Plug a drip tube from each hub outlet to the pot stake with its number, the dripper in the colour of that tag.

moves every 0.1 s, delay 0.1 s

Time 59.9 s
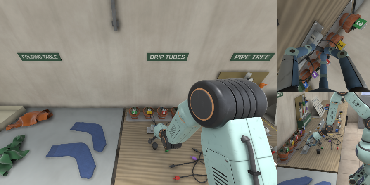C536 R533662366487562578490421561019t500464646i507504646m492503646e546540291

Rt500491500m506498497
Ri495499497
hold
hold
hold
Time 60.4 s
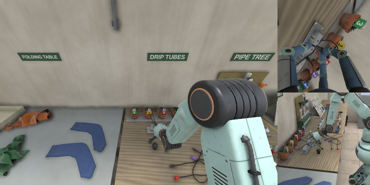C536 R533662366487562578490421561024t500455647i507502645m492502645e546540291

hold
hold
Rt500482500
hold
Rt500484500
Rt500491500
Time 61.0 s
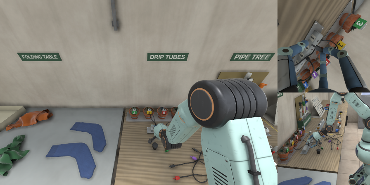C536 R533662366487562578490421561035t500439647i507502645m492502645e546540291

Rt500494500
hold
hold
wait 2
R499502509
R498503519
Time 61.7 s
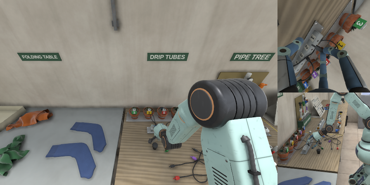C536 R533662366487562578490421561040t500432647i507502645m492502645e546540291

R497504524
R497504522
R498506517
R499506512
R500505506
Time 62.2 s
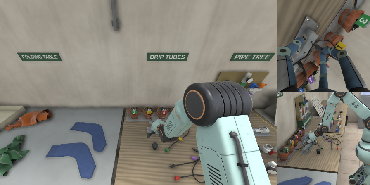C536 R532664376487562578490421561040t500432647i508502645m492502645e545544295

R500501502
Rt500498500
Rt500494500
R500501501t500497500
Rt500501500
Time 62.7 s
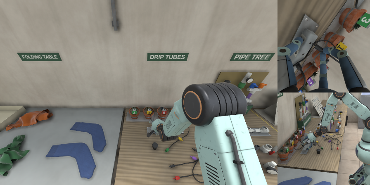C536 R532665378487562578490421561042t500428647i508502645m492502645e545546297

R500500500t500504500
hold
Rt500502500
hold
R501502499
R502503498t500497500
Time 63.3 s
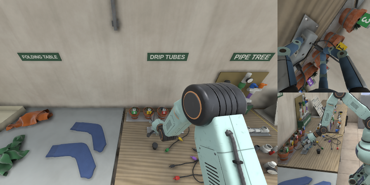C536 R532665378487562578490421561040t500431647i508502645m492502645e545546297

R501504498
R500503498t500500499
R500502497t500502500
R501500495t500503500
R501500494
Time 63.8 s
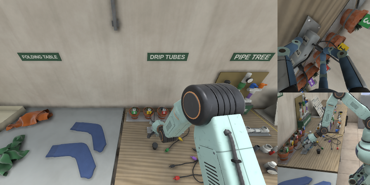C536 R533666376487561578490421561041t500431646i508502645m492502645e545546297

R500501494
R500502494
R500502495500500500500
hold
hold
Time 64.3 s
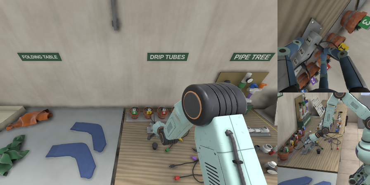C536 R533666374487561578491421560041t500432647i508504646m493504645e545546297

hold
R500501499493500499500
R501500499485500498500
R500499500482500497500
R500500500482500497500
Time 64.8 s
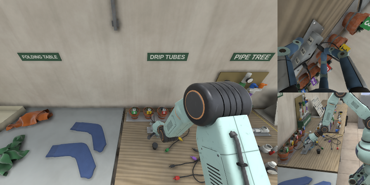C536 R533666373488569572490427568041t500432647i507505646m493504646e546543294

R500500501482499497500
R500501502482499497500
R501501503482499496500
R500501502482498496500
R499501502482498497500
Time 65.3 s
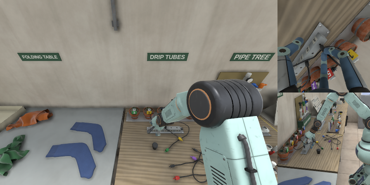C536 R533666373493590544484456588040t500432647i507504645m493505645e546542293

R500502502482497497500
R501502502482495496500i493496496m506495496
R500503502484494496500i488494494m510492494
R500507502490496498500i484492491m513490492
R499511501i481493489m511494494
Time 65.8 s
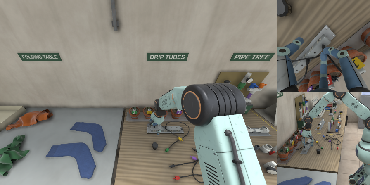C536 R533665374496598517476482595038t500432647i507502645m494502644e545547298

R499511500i482497490m509498496
R499511498i480502490m513503496
R499512496i479506489m517507495
R501513495i479507489m520509494
R502514497i478506488m522507493
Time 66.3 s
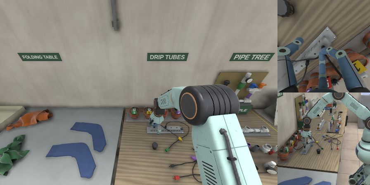C536 R532667373496599515475485596037t500432647i505500643m493500644e545548299

R503514499i475504486m524506491
R502515502i474502485
R501513503i494495497m503495497
R500514504i490492495m505491495
R499515503i486489492m506489492
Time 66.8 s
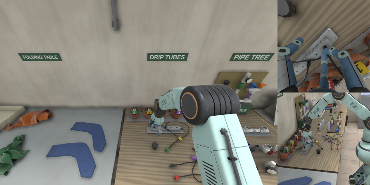C536 R533668374496599515475484596038t500432647i507503644m495503644e545549300

R500515499i485492493m509490492
R501515496i483497494m513494493
Ri482501495m517497494
hold
hold
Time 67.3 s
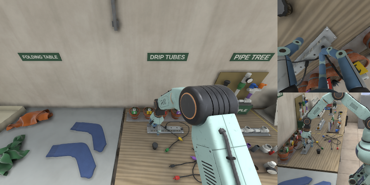C536 R533668374496599516475484595037t500432647i504499643m493499643e545549300

hold
hold
R501515498t500513500i502504502m498505502
R501514498t500520500
R501513499t500518500
R500510500t500512500i503504503m497504503
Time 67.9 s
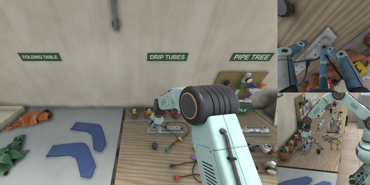C536 R533668373496599515475484596028t500447647i505501644m492502644e545549300

R500508500t500512500i504504503
R500506501t500512500
R500504501t500512500
R499502501t500512500
R499497502t500513500m497503502
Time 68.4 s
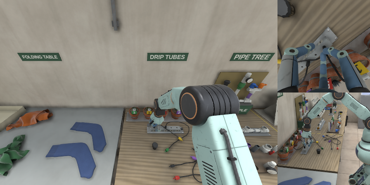C536 R533667373496599514475485596016t500468647i507502645m492503645e545548299

R499491502500499499500t500513500
R500484498500494498500i510507501m492506501
R501479492500488496500i510508500m492506500
R503480486499485495500i507505500m494504500
R507484482498484494500i502502500m498502500
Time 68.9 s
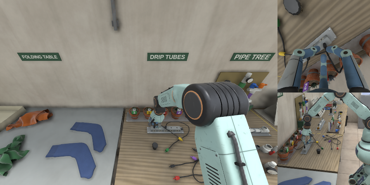C536 R533659370499599513460487591023t500481647i517510646m483509646e545543294

R515488482496484493500
R521491483495485493500i499499500m501500500
R525494485495485493500
R528495486495484492500
R529496486494485492500
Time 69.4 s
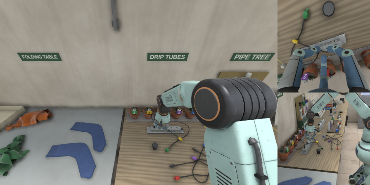C536 R545654360509599507434501575022t500481647i516509647m483510647e548538288

R530497488493485492500
R531500490493485492500
R531504492492485493500
R529509496492486493500
R527514501491486493500
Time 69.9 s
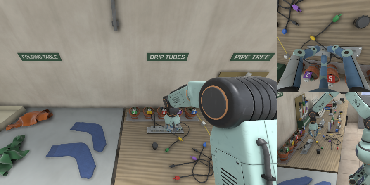C536 R562655355522598498417520553022t500481647i516509646m484510647e551538290

R523519506491486494500
R519520509492486494500
R514517509494489495500
R509512506495492497500
R505507503
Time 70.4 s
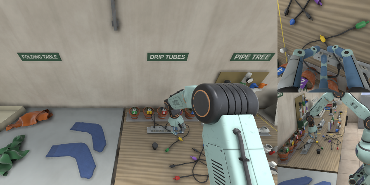C536 R572664359532594490410533530022t500481647i516509646m484510647e553548299

hold
R501500500500499500500
hold
hold
hold
R502507497
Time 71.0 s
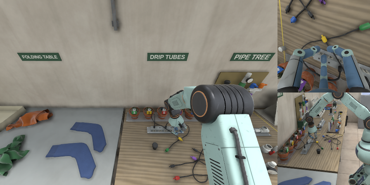C536 R572664359532594490410533528022t500481647i516509646m484510647e553548299

R504514495500500499500
R506520493
R506524493500499500500
R504521496500499500500
R502517499
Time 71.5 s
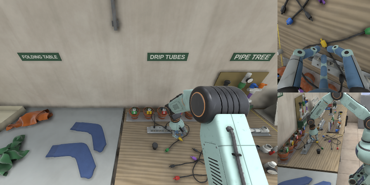C536 R575672356533594490410534527022t500481647i516509646m484510647e554551301

R500511501
R500508501
R500504500
hold
R500500500
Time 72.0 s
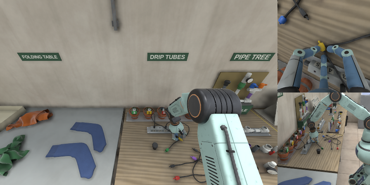C536 R575678356533594490410534527022t500481647i516509646m484510647e554555304

hold
hold
R500501500
R500502501
hold
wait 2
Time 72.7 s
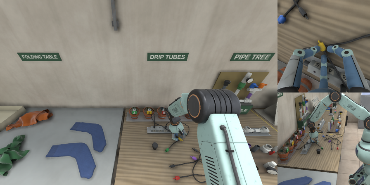C536 R575679357533594490410534527022t500481647i516509646m484510647e554555304

hold
hold
Rt500493500i496497500m505497500
Rt500486500i490494498m510494498
Ri490494497m510494497
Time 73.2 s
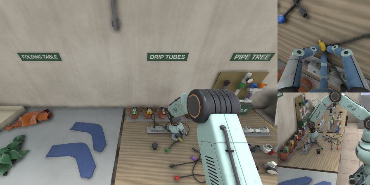C536 R575679357533594490410534527021t500474647i513507646m487507646e554555304

Ri490494496m510494496
hold
hold
Rm506498498
hold
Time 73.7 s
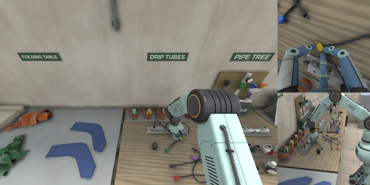C536 R575679357533594490410534527018t500467647i509502645m492503645e554555304

hold
hold
hold
R499489500
R498477500501501500500
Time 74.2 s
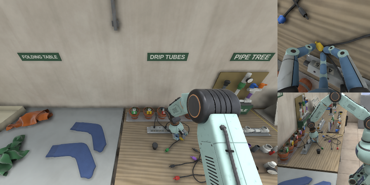C536 R575677356533594490410534527018t500467647i509502645m492503645e554554304

R498469499506504502500
R498468498511508504500
R498467498513511505500
R498468499514512505500
R498469499514511506500
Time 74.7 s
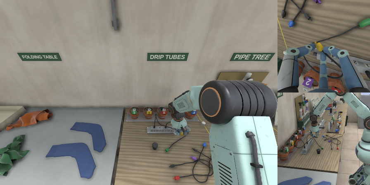C536 R574660356526596505414521546018t500467647i509502645m492503645e555539291

R498469499514510506500
R496469501514510506500
R493469504514510506500
R489471507515509507500
R485473510515508508500
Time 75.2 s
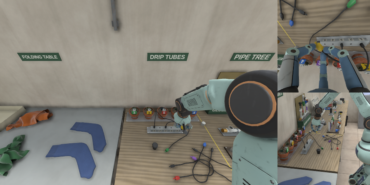C536 R570643358518595527423496564018t500467647i509502645m492503645e555528275

R481477514514508509500
R477480518514508509500
R474486521514507510500
R471490524513507512500
R469493526512507513500
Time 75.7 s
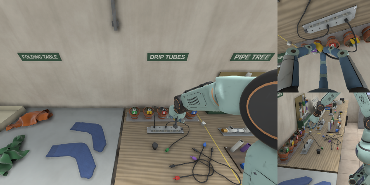C536 R557633369507587549437466569018t500467647i509502645m492503645e553525270

R469495526512507513500
R468495526512507513500
R470496525511507513500
R478499519508505510500
R487500511505502506500
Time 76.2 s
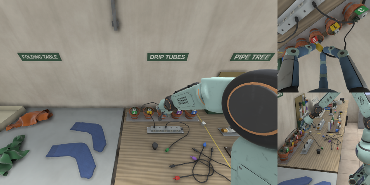C536 R542630382496577564455442568018t500467647i509502645m492503645e551527274

R490500507503501504500
R491500507503502504500
R491501508503502504500
R491501508502502504500
R491501507503502504500
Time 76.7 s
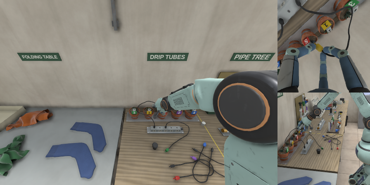C536 R537630387492573568463434566018t500467647i510501645m492503645e549530278

R487503513505504506500
R480507521506506510500
R478513525506507512500
R481518524505507512500
R486518519504506509500
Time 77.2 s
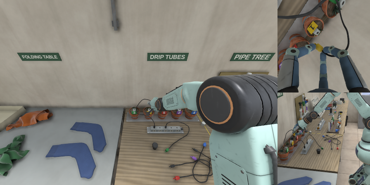C536 R528634397487565575480424562018t500467647i510501645m492503645e547535284

R490514513502503505500
R494508507501501503500
R498504503
R499501501
hold
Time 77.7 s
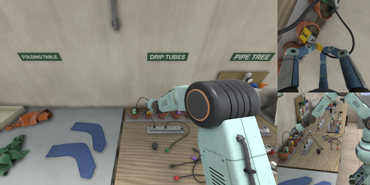C536 R524640402486562577489421561018t500467647i510501645m492503645e544541292

hold
R500500500
R499504499
R499508498
R500508500
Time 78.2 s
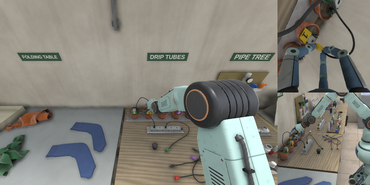C536 R524641402486562578489421561018t500467647i509501645m492503645e544542292

R501506502
R501504503
R501503503
R500503501
R500504500
